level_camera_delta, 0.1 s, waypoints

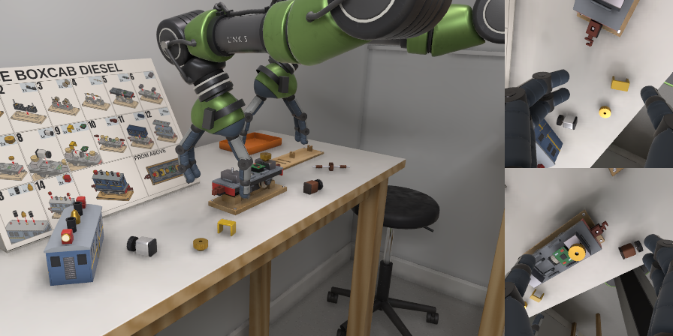R 46 236 920, -3 100 -1, 93 3 38, 123, tips 0 -71 145, 12 68 147, -12 70 147. L -71 261 734, -16 98 11, 92 18 -35, 82, tips 0 69 146, 12 -30 147, -12 -29 147. Base. Camera 351, 1 31 95, 100 -2 0

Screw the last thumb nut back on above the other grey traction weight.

R513509517495451507503t500496500i500506500m500504500 L498514474492581507490t500493501i500504499m500504499 B500500500
